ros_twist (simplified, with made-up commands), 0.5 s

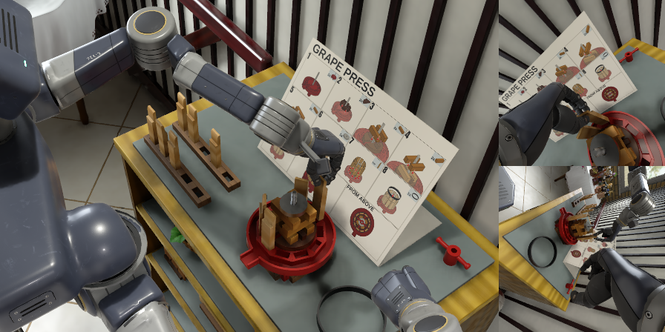R 466 -459 238, 57 1 -82, -3 100 0, 29, tips 15 16 125, 15 77 125, 6 43 74, -10 41 66, -21 39 60. L 555 -140 192, 0 0 -100, -100 0 0, 2, tips 15 -36 124, 24 -53 126, 6 -54 125, -10 -43 56, -22 -42 51. Base. Camera -27 -725 1143, 38 55 -75, 82 -57 0

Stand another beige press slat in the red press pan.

right_twist: {linear: {x: 0.000, y: 0.001, z: 0.001}, angular: {x: 0.00, y: 0.00, z: 0.00}}
right_gripper: {position: 0.029}
right_thumb: {thumb_x: 0.000, thumb_y: 0.000, thumb_z: 0.000}
right_index: {index_x: 0.000, index_y: 0.000, index_z: 0.000}
right_middle: {middle_x: 0.000, middle_y: 0.000, middle_z: 0.000}
right_ring: {ring_x: 0.000, ring_y: 0.000, ring_z: 0.000}
right_little: {little_x: 0.000, little_y: 0.000, little_z: 0.000}
left_twist: {linear: {x: -0.015, y: -0.002, z: -0.006}, angular: {x: 0.06, y: -0.06, z: 0.11}}
left_gripper: {position: 0.000}
left_thumb: {thumb_x: 0.000, thumb_y: 0.000, thumb_z: 0.000}
left_index: {index_x: 0.000, index_y: 0.000, index_z: 0.000}
left_middle: {middle_x: 0.000, middle_y: 0.000, middle_z: 0.000}
left_ring: {ring_x: 0.000, ring_y: 0.000, ring_z: 0.000}
left_little: {little_x: 0.000, little_y: 0.000, little_z: 0.000}
cmd_vel: {linear: {x: 0.000, y: 0.000}, angular: {z: 0.000}}
